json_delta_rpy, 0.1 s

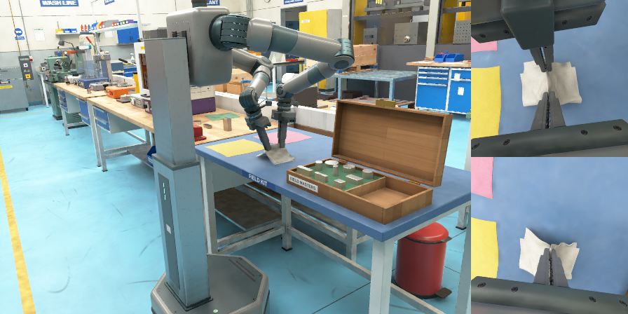R 397 -81 58, -12 0 -99, 1 -100 0, 4. L 317 -80 60, 37 0 -93, 0 -100 0, 4. Base. Camera -724 -1501 566, 50 82 -30, 85 -53 -5

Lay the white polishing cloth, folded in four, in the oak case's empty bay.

{"right": {"position": {"x": -0.6, "y": -0.5, "z": 0.9}, "grip": 0.00}, "left": {"grip": 0.04}}
